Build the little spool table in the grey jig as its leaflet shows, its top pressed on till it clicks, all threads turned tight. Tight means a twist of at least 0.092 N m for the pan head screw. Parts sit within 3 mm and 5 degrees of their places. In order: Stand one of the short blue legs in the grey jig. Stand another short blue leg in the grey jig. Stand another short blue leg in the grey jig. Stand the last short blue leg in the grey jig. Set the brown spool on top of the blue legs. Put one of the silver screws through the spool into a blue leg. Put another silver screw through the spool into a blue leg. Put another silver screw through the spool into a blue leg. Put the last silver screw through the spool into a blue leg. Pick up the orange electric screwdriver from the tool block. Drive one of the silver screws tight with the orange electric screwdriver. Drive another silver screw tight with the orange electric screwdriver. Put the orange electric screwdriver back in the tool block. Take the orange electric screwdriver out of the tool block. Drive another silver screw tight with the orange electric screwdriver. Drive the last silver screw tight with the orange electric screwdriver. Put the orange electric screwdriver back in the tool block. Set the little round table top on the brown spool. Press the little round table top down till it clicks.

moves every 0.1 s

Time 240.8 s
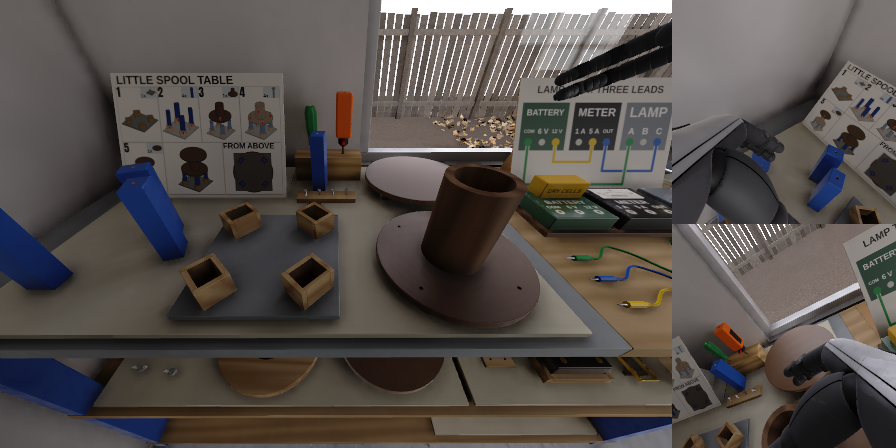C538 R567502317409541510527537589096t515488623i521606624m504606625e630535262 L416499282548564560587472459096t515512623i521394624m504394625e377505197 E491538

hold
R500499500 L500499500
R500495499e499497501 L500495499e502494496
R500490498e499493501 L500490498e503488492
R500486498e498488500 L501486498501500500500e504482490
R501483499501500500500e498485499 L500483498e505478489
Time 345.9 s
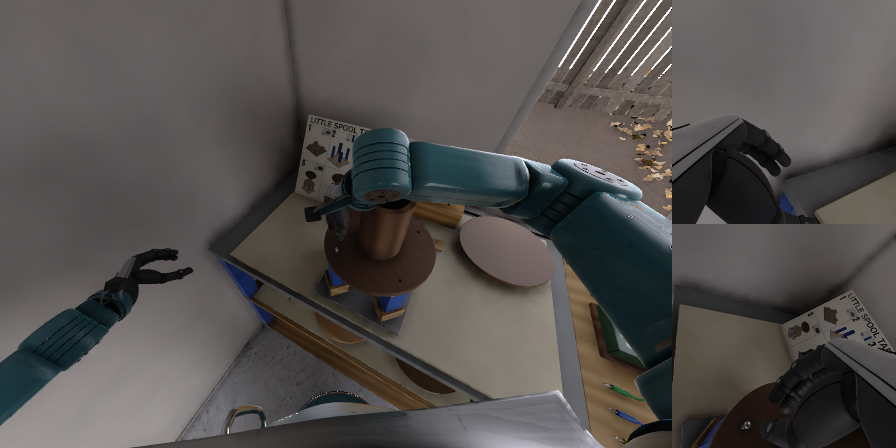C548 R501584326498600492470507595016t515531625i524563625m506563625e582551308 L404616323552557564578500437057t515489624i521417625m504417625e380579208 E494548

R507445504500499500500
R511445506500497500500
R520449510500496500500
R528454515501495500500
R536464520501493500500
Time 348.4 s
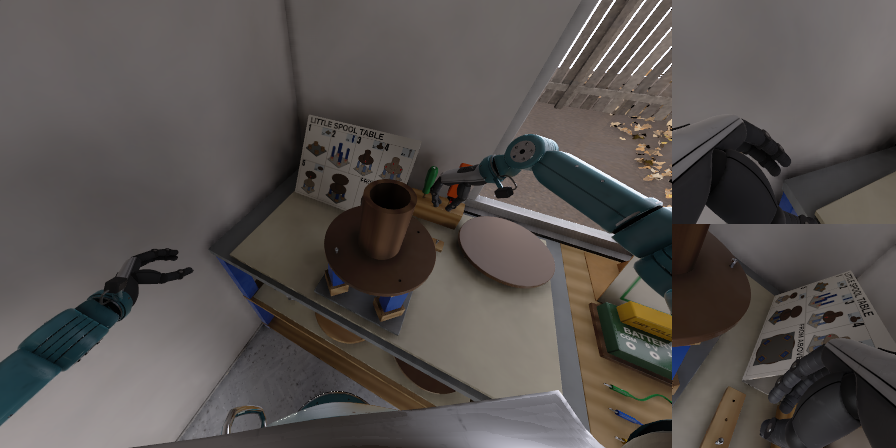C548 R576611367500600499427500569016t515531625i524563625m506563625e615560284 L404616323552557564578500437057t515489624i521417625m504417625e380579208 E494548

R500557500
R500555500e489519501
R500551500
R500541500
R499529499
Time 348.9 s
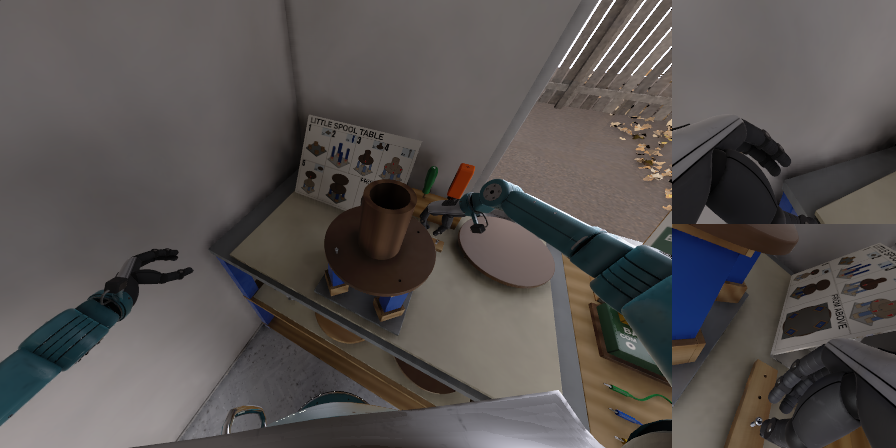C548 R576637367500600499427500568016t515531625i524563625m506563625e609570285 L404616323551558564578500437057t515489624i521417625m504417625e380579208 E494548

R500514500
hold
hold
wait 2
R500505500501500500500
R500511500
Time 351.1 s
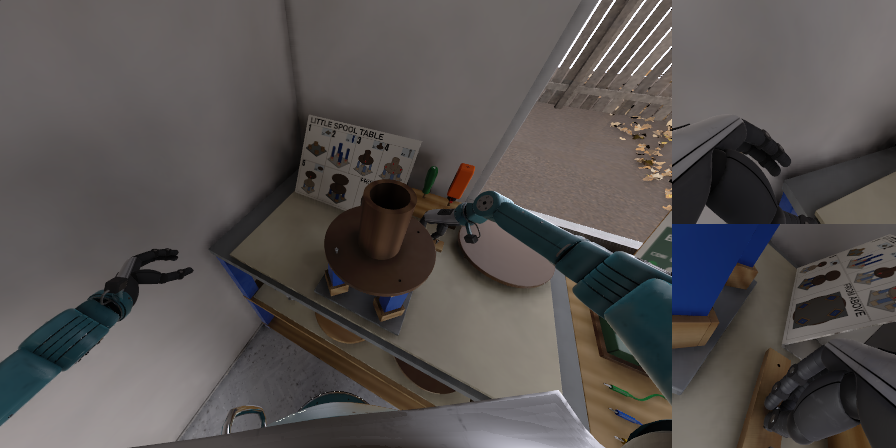C548 R576644367500600500427500569001t515539625i524555625m506557625e606574285 L404616323552557564578500437057t515489624i521417625m504417625e380579208 E494548

R500489500
R500482500
R500476499
R502464496
R504454491500499500500
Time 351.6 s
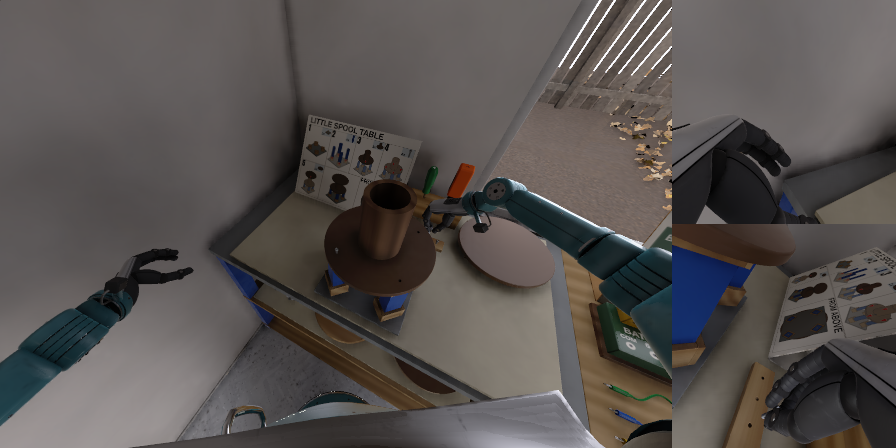C548 R577630366500600501427499568001t515540625i524556625m506557625e611570283 L404616323552557564578500437057t515489624i521417625m504417625e380579208 E494548

R508450482500498500500e527473485
R510452474499497500500
R512454469499496500500
R513455468500496501500
R513457466500495501500
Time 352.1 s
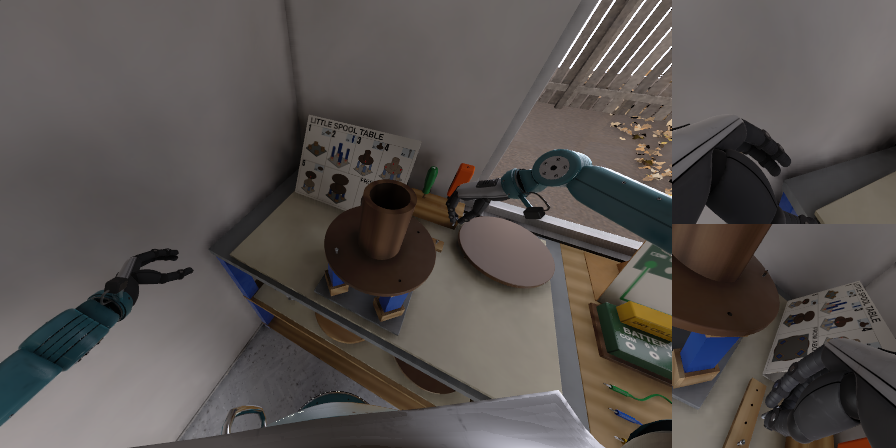C548 R583605351500600501423499564001t515540625i524556625m506557625e625556272 L404616323552557564578500437057t515489624i521417625m504417625e380579208 E494548

R511457464499495500500
R506459461499494500500
R501462459499493501500
R495468455499491501500
R487475453499490501500
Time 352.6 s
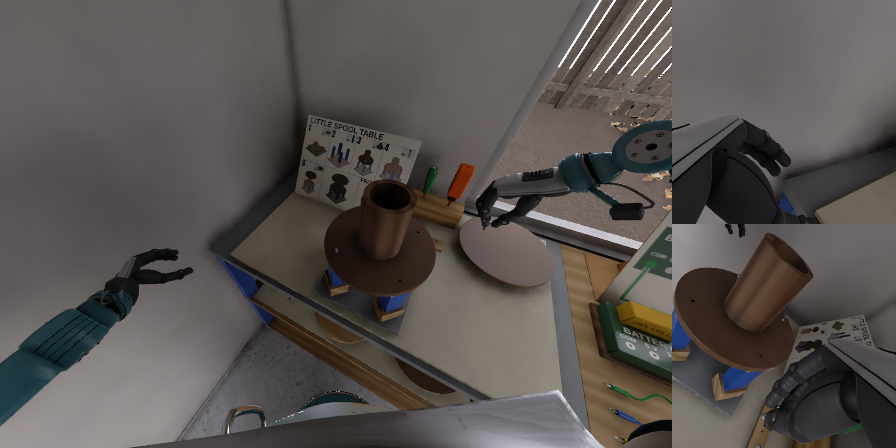C548 R583586329500600501416500554001t515540625i524556625m506557625e634540255 L404616324552557564578500437057t515489624i521417625m504417625e380579208 E494548

R476486453499489500500
R467495456499488500500
R459501463499488501500
R453505471499489501500
R448508481500490501500
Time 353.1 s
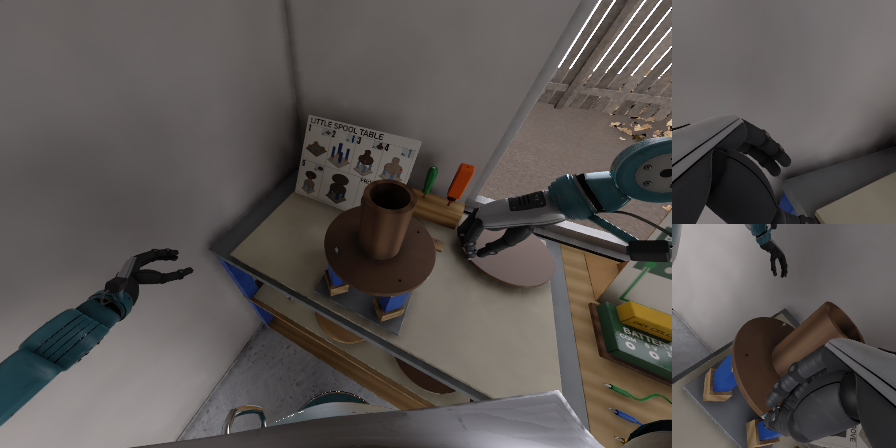C548 R563585310501600500407501536001t515540625i524556625m506557625e635535250 L404616324551557564578500437057t515489624i521417625m504417625e380579208 E494548

R445510488500491501500
R445511495500493500500e483539547
R448511499500494500500e476538549
R457515501500495500500e478530539
R469519501500496501500
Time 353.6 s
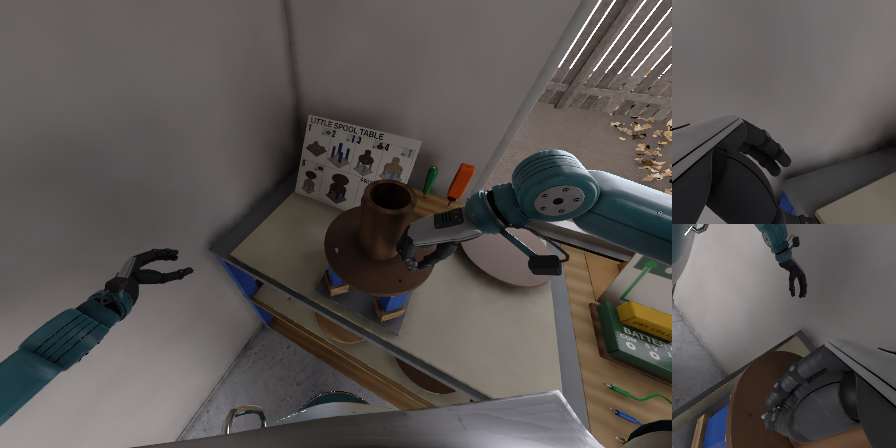C548 R538592308501600500403501524001t515540625i524556625m506557625e626553271 L404616323551557564578500437057t515489624i521417625m504417625e380579208 E494548

R483520501
R492519500
R497513500
hold
hold
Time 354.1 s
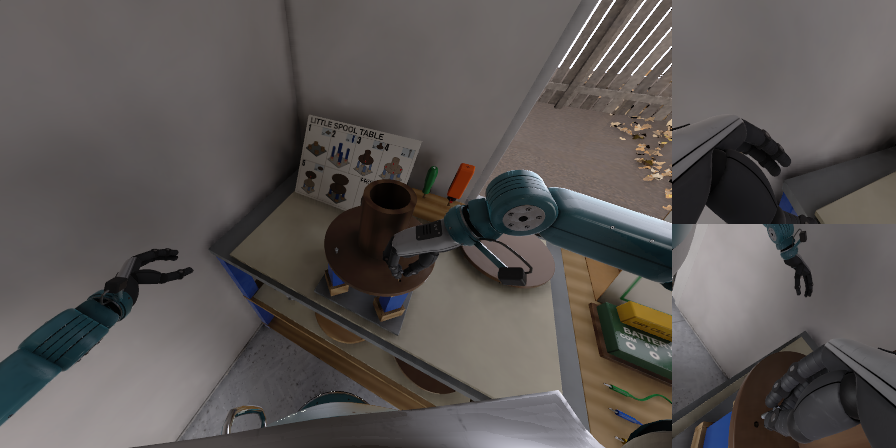C548 R534598308500600500403500523001t515540625i524556625m506557625e623558275 L404616323552557564578500437057t515489624i521417625m504417625e380579208 E494548

hold
R504503499500500499500
R506506498501500499500
R504506499501500499500
R500504500
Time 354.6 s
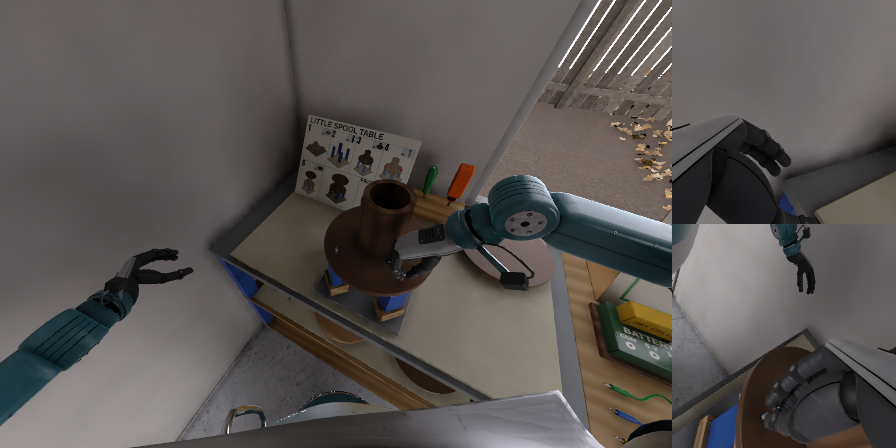C548 R536600308501600501403501523001t515540625i524556625m506557625e624558273 L404616324552557564578500437057t515489624i521417625m504417625e380579208 E494548

R499503501
R499503501
R499504501
R500505500
hold
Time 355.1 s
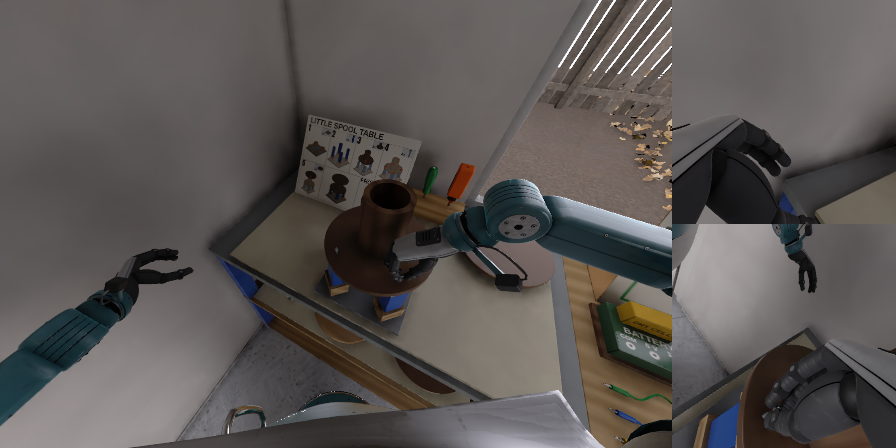C548 R535602308501600501403501523001t515540625i524556625m506557625e623559273 L404616323552557564578500437057t515489624i521417625m504417625e380579208 E494548

hold
R500500500
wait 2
R500504500
R500506500t500501500i499499500
R500505500i500499500
Rt500499500i500501500m500501500
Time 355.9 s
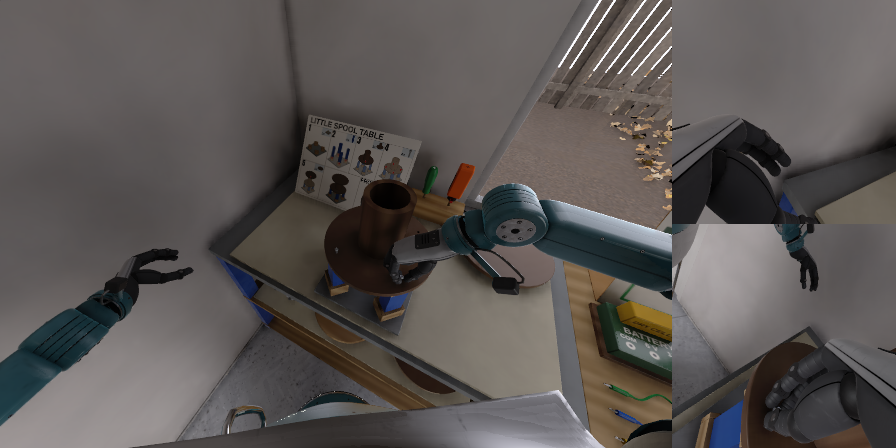C548 R535604308501600501403501523002t515540625i524556625m506557625e623560273 L404616323552557564578500437057t515489624i521417625m504417625e380579208 E494548

Rt500499500i500502500m500502500
Rt500498500i500503500m500503500
Rt500497500i500503500m500503500
Rt500493500i500506500m500506500
Ri500504500m500504500
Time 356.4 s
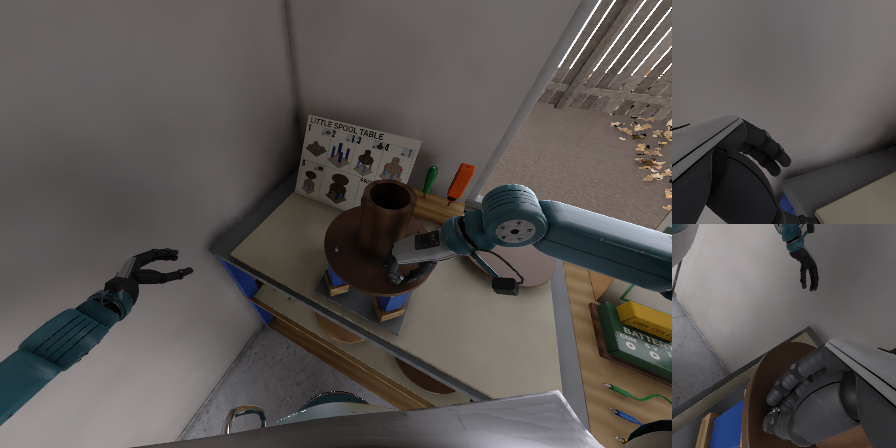C548 R535604308501600501403501523009t515536625i524560625m506561625e623560273 L404616323552557564578500437057t515489624i521417625m504417625e380579208 E494548

Ri500502500m500501500
hold
R500498501
R500491501
R501483500
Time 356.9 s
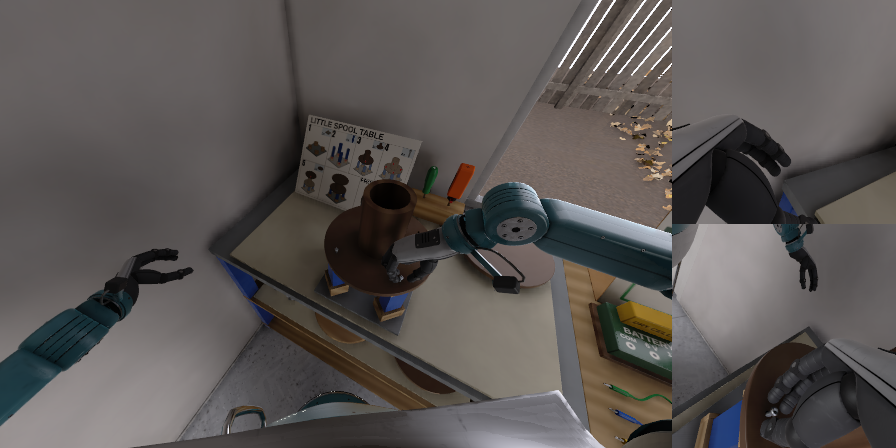C548 R535602308501600501403501523015t515532625i524562625m506562625e623559273 L404616323552557564578500437057t515489624i521417625m504417625e380579208 E494548

R509479501500501500500
R519481504500503500500
R533488508500506500500
R544496513500508500500
R549499518500509500500
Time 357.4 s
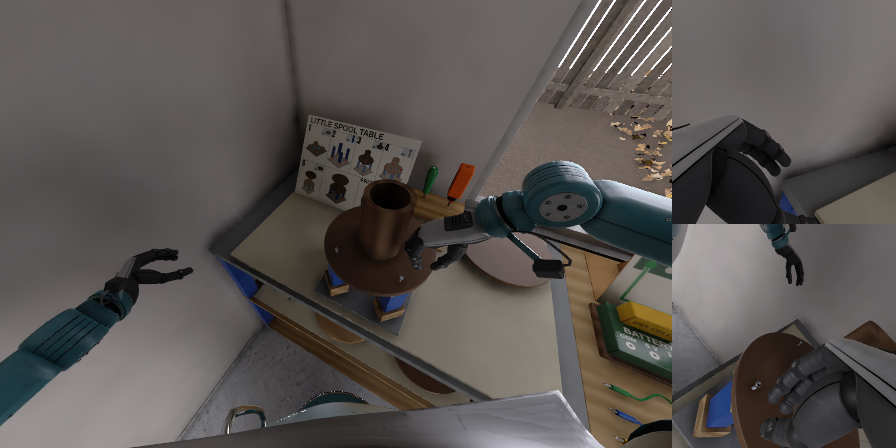C548 R548595311501600501405501531015t515532625i524562625m506562625e630550264 L404616323552557564578500437057t515489624i521417625m504417625e380579208 E494548

R549499523500510500500
R546499529499511500500
R542500533499511500500
R538500538500511500500
R534499541500511500500
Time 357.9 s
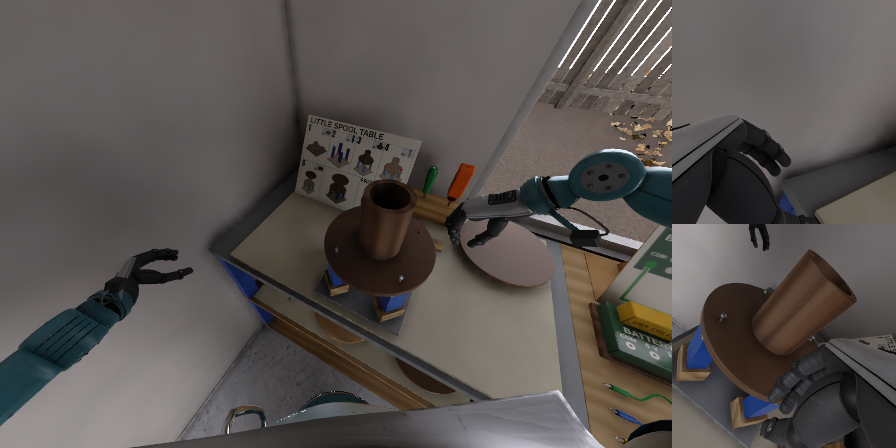C548 R572595327500600500413500549015t515532625i524562625m506562625e633544258 L404616323552557564578500437057t515489624i521417625m504417625e380579208 E494548

R529499545500511500500
R524499548500510500500
R518499551501510499500
R512502551501510499500e481514535
R506514545500508500500
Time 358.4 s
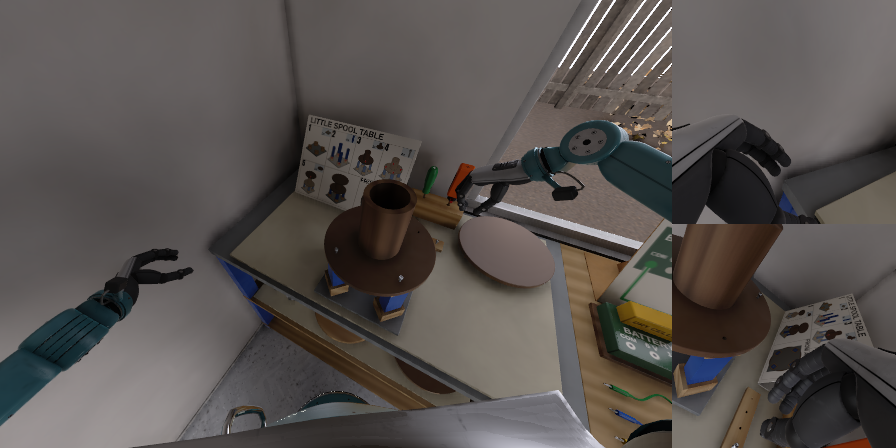C548 R583594350500600500422500563015t515532625i524562625m506562625e626552272 L404616323551558564578500437057t515489624i521417625m504417625e380579208 E494548

R502527537500506500500
R500542522
R500551509501502499500
R500555501
R499554500501500499500
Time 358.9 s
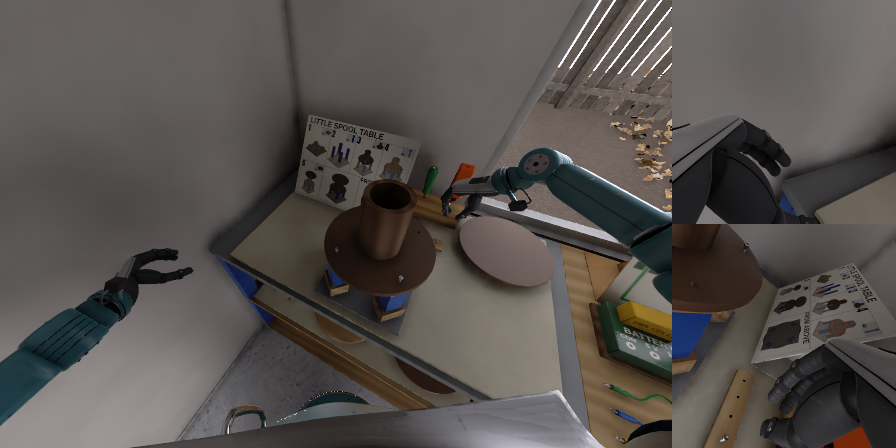C548 R584616363499600499427500569015t515532625i524562625m506562625e618562279 L404616323551557564578500437057t515489624i521417625m504417625e380579208 E494548

R499552500
R500548500
R500537499
R500525499
R500512500
